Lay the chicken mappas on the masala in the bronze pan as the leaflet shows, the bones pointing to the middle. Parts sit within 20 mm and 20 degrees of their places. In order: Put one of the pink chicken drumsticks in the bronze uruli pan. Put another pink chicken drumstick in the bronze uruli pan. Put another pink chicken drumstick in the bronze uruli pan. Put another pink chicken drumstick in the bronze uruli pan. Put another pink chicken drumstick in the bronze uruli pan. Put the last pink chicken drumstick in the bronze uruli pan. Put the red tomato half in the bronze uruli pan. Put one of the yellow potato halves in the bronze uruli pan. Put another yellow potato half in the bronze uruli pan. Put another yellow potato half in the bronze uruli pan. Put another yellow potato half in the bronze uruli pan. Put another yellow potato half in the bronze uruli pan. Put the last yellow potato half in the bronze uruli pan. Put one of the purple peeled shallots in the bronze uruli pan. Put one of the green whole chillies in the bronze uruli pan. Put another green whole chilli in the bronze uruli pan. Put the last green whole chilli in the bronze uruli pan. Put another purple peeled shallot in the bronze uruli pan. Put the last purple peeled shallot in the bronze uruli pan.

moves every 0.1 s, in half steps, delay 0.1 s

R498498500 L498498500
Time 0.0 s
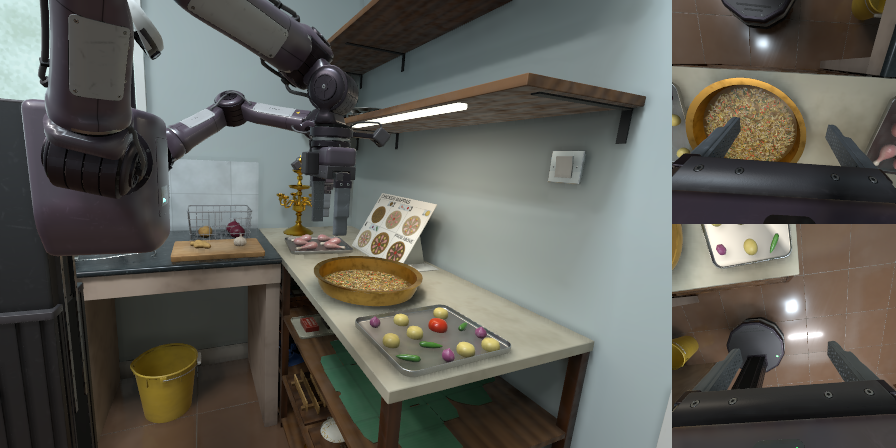C511 R498531390500600500533500406110e442451338 L490546522500600500467500594110e415465529

R498494500 L498494500
R496480501e505482505 L496480499e505484497
R496462499e503464505 L496462499e505466497
R496450499e503454505 L496450501e505458497
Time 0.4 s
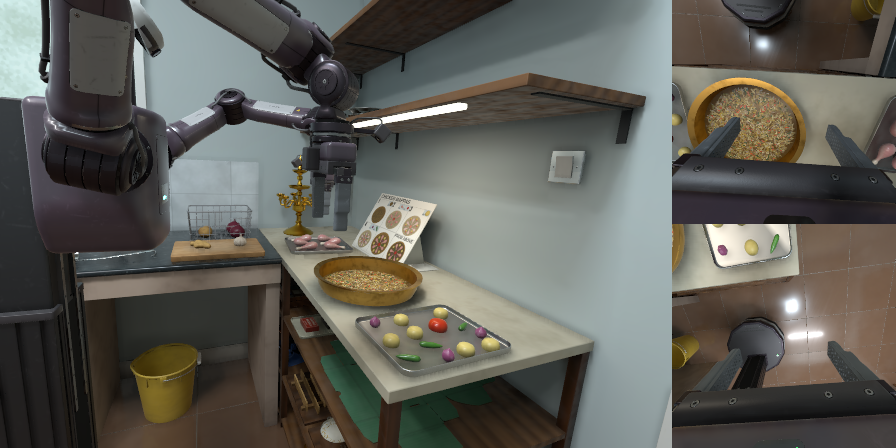C511 R498528390500600500533500406110e442450338 L490543522500600500467500594110e415464529

R496448499e504454507 L496448501e507458494
R498454500e504456507 L498454500e507460494
R498462500e506460507 L498462498e507464496
R498472500e509464504 L498472498e508468498
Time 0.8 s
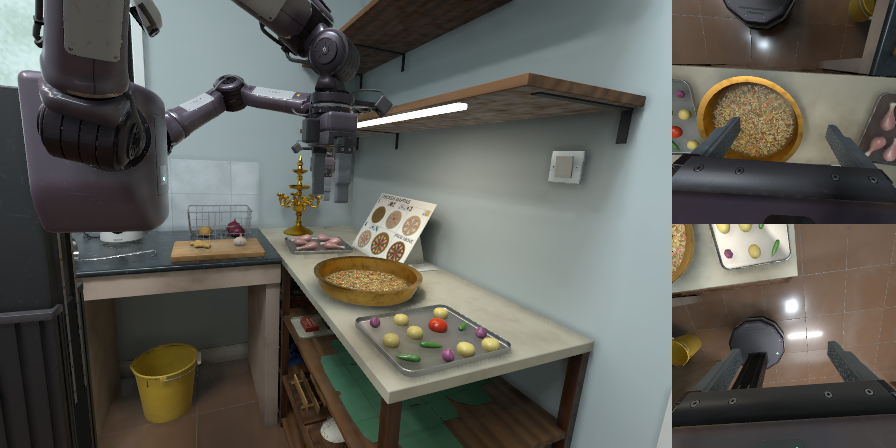C511 R498517390500600500533500406110e441440338 L490532522500600500467500594110e415454528

R498486500e511478502 Le506480501
hold
hold
hold
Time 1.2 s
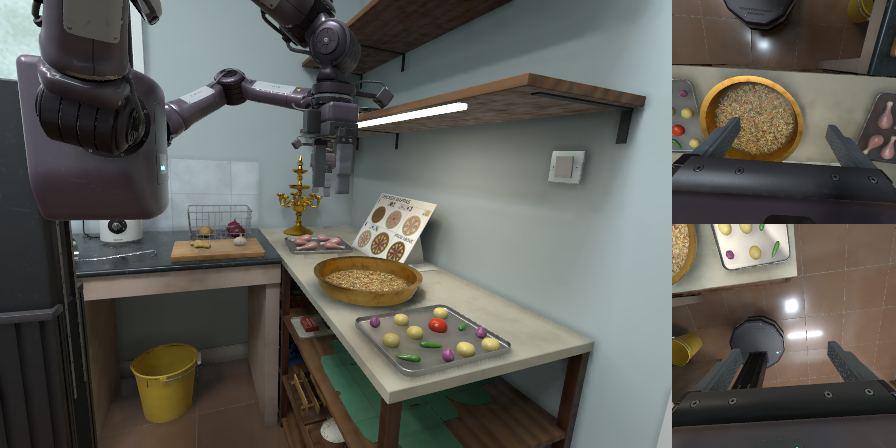C511 R498515390500600500533500406110e442435338 L490530522500600500467500594110e415449529

hold
L487506515500500498495
L477518534
L467528553502500498495
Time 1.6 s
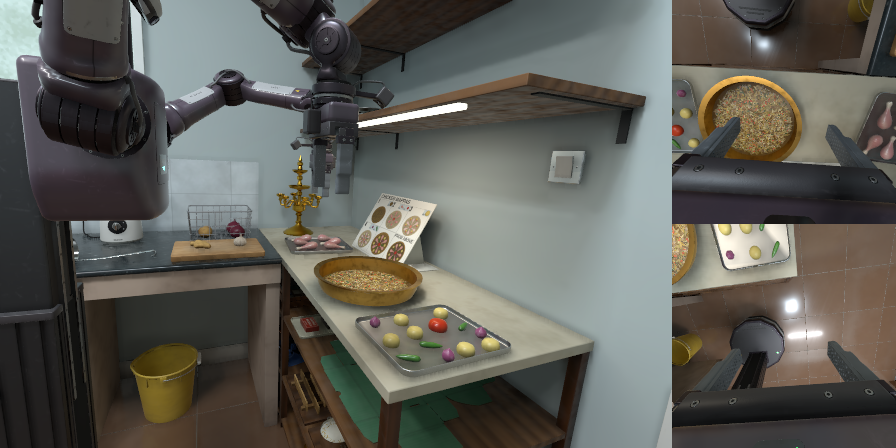C511 R498515390500600500533500406110e442435338 L488531524500600500467500594110e414450530

L459538565502500498500
L453542574501498496495
L450546579501498496495e454522541
L450546579501500496495e456530541
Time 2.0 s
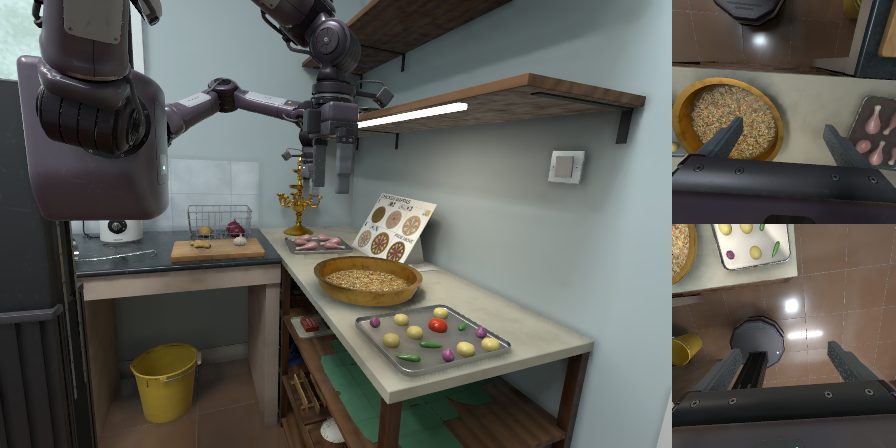C511 R498515390500600500533500406110e442435338 L480540539503600501466500594100e405454540

L450546579501500496495e456542543
L450546579501498496495e456550541
L450546579503498495495e457552536
R498498498 L452546578503498497495e460548530
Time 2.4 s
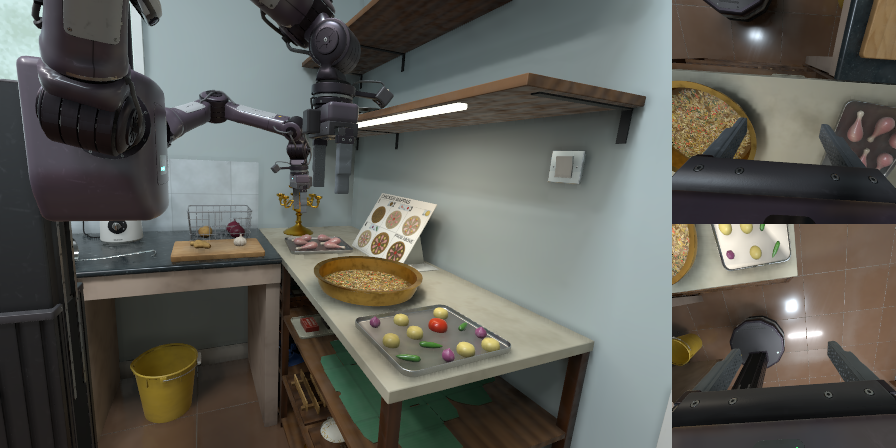C511 R498515390500600500533500406110e442435338 L469551556506600501466501594090e394462549

L452544578501500496495e461548525
L450546577501500496495e460548521
L450546577503498495495e467550518
L452546578503498497495e470544513
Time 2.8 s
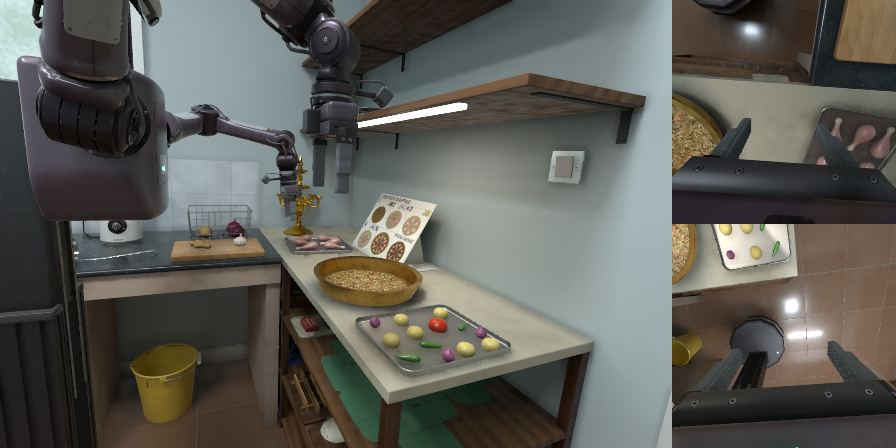C511 R498515390500600500533500406110e442435338 L458561574509600502465501594080e383473555

L452544578501498496495
L452544577501500496495
L451544575503500497495e487534505
L455542572503498497495e493536504
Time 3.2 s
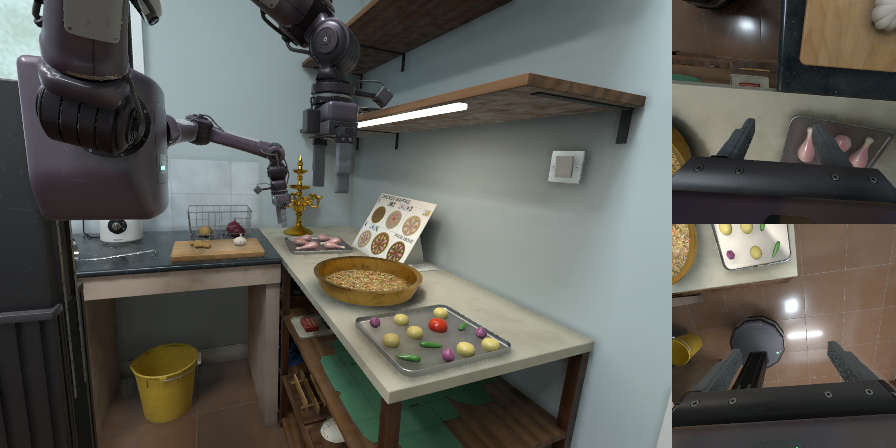C511 R498515390500600500533500406110e442435338 L448572592512599503465501594070e376481557

L459538563503498495495e498522500
L470526548501500496495e500514502
L479516533502500498495e508514500
L489508515e506510501
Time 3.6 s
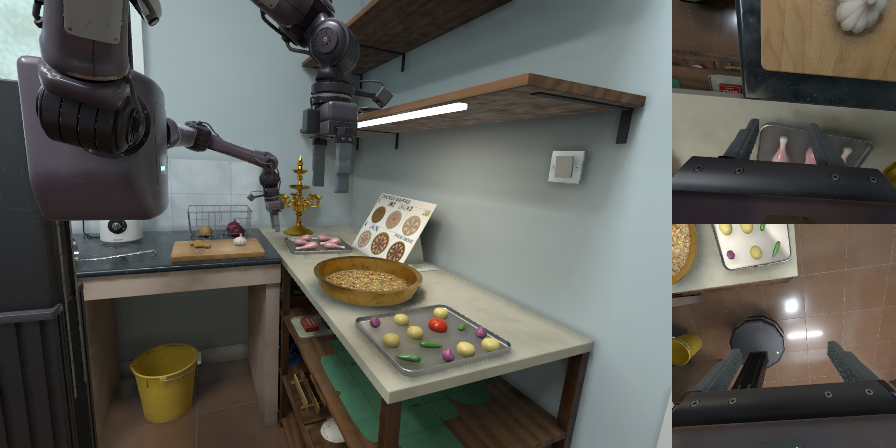C511 R498515391500600500533500406110e442435338 L440580605514599504464501593060e374487558

hold
hold
hold
hold
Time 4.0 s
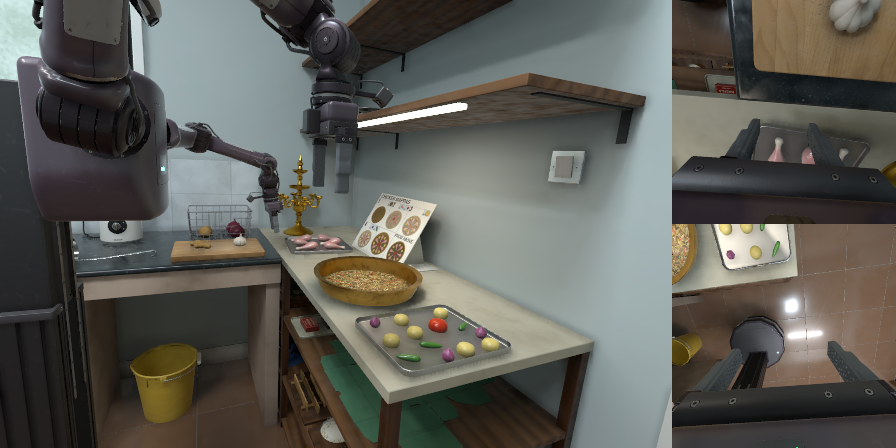C511 R498515390500600500533500406110e442435338 L439581606514599505464500593060e374488558

hold
L497496497
hold
L499496494
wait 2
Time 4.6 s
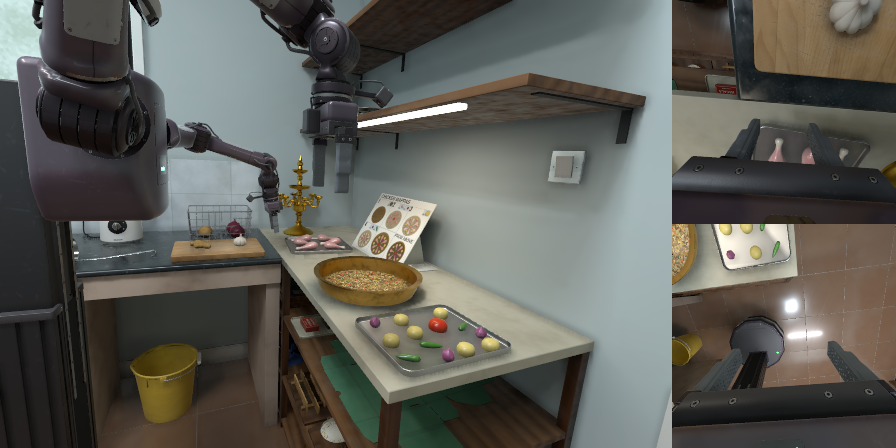C511 R498515390500600500533500406110e442435338 L439580606514599505464500593060e374488558

L498496498
B502502499
B509508496
B518516491
B527525486
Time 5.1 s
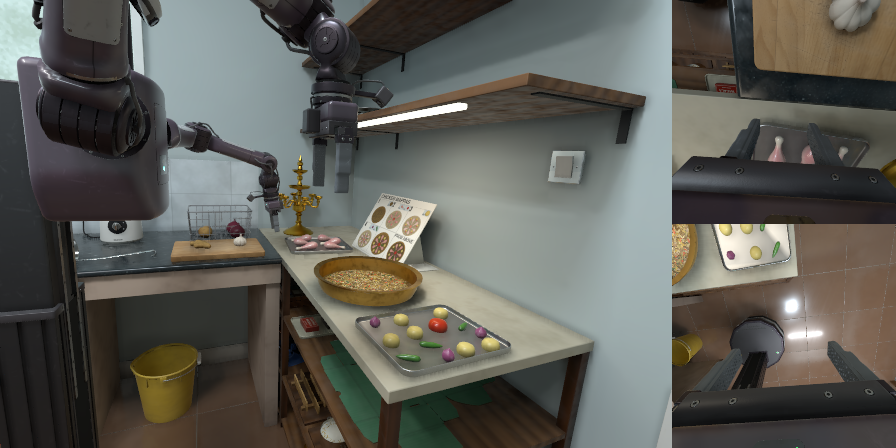C511 R498514391500600500533500406110e443435340 L440579607514599505464500593060e375488560

B535532482
B541537479
B545540477
B547542476
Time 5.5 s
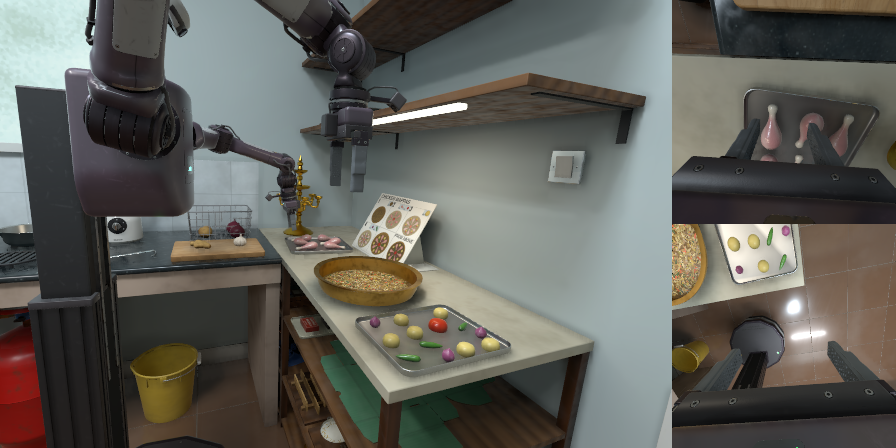C511 R506515402500600500528500404110e448435354 L460580621514599504469500595060e392488576

B547541476
B544539478
B539535480
B534530482
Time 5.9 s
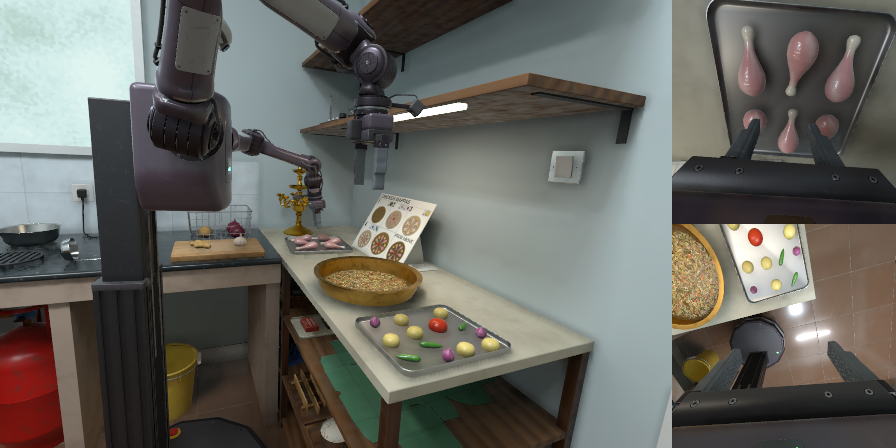C511 R518515417500600500521500402110e456435372 L488581638514599503476500597060e416488599

B527524486
B518517491
B508508496
hold
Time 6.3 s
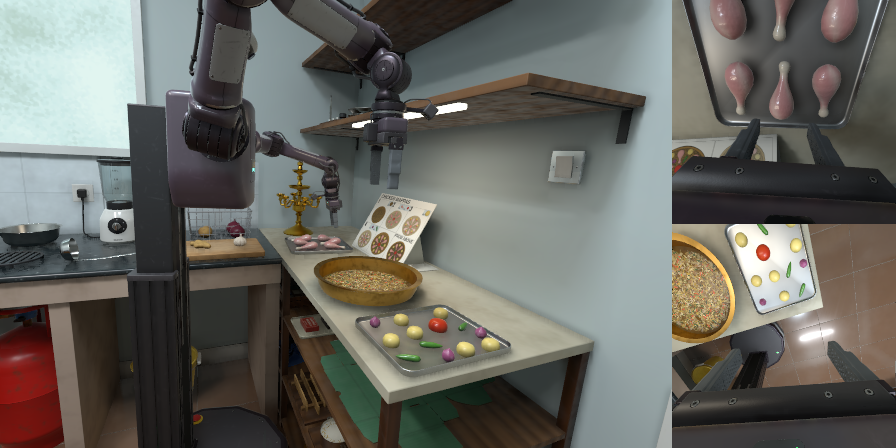C511 R526515425500600500516500401110e461435382 L505581647514599502481500598060e431488611

hold
hold
L502502500
hold
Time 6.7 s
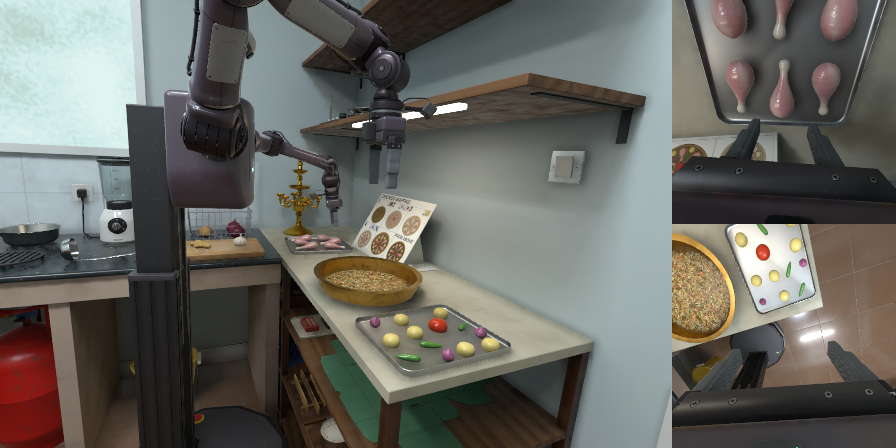C511 R524514424500600500516500401110e461435382 L504579646515599503481500598060e432488611

hold
hold
hold
hold
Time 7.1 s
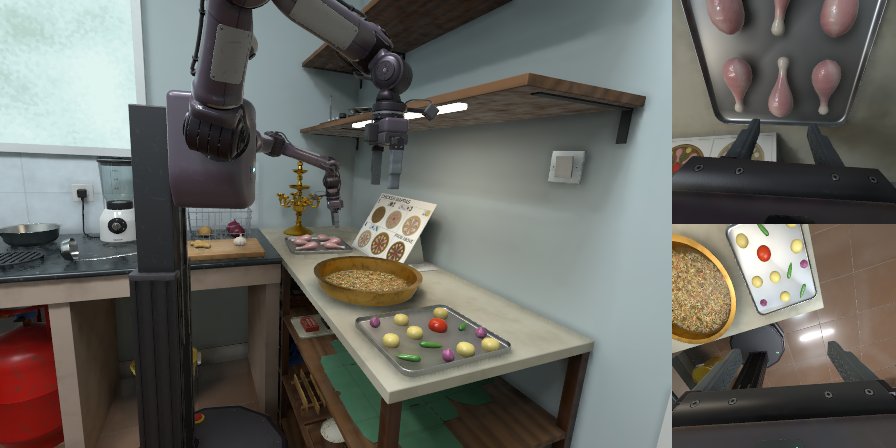C511 R526515425500600500516500401110e462435383 L505581648515599502481500598060e432488611

L499516494
L502538491
L504542491
L504534491
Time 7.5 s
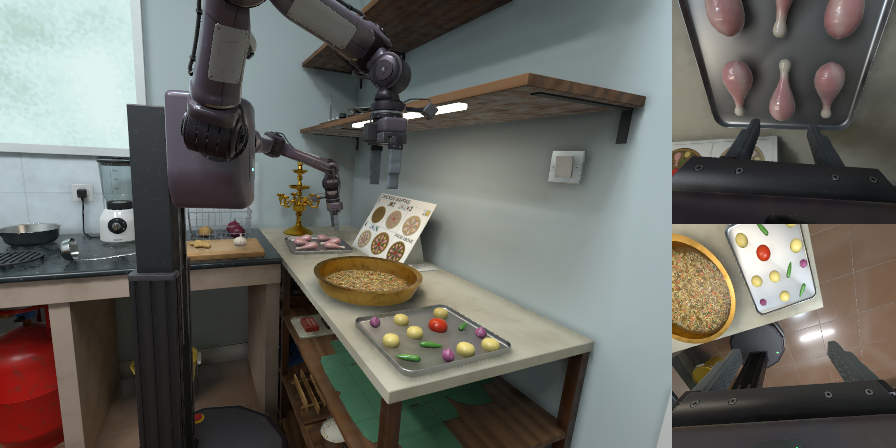C511 R525515425500600500516500401110e462435383 L505585646515599503481500598060e433489611

L498518492
hold
hold
hold
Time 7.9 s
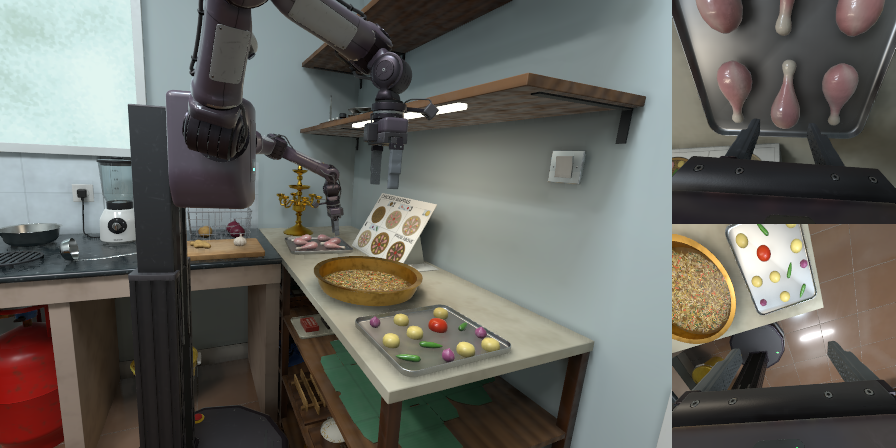C511 R525515425500600500516500401110e462435383 L506590645515599503481500598060e435491611

L500518500
L500540500
L500546500
L500540498502498500497
